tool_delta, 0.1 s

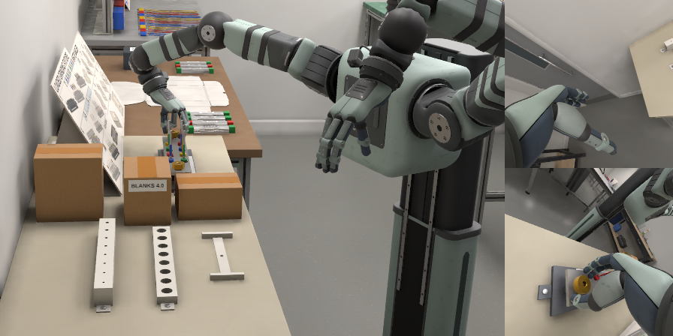R -183 649 2128, 1 100 -1, 82 -1 -58, 42, tips 13 12 104, 20 67 105, 5 66 105, -9 34 55. L 151 386 1174, 0 100 0, 72 0 69, 81, tips 13 10 103, 18 -89 104, 3 -89 105, -11 -90 102. Base. Camera 718, 1 33 94, 100 -4 0

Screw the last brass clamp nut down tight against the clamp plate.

R499500500500501446499t500500500i500501500m500500500r500500500 L500499501500500500500 B500500500
